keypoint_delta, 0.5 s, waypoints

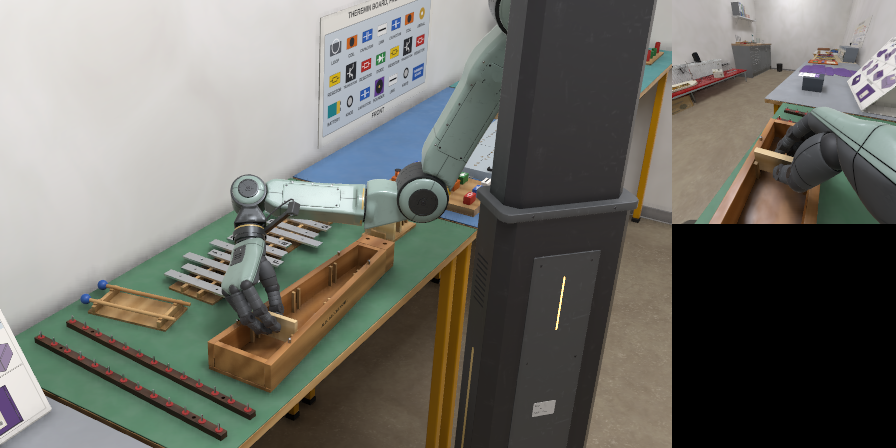R -94 927 1456, 47 83 -30, -50 -3 -87, 5, tips 19 44 149, 31 68 150, 8 68 149, -14 51 68. Base. Camera 994, 1 44 90, 100 -3 0

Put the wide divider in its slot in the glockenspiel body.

R505501495487507505493508514t500512496i499494498m500495497r500500500 B500500500
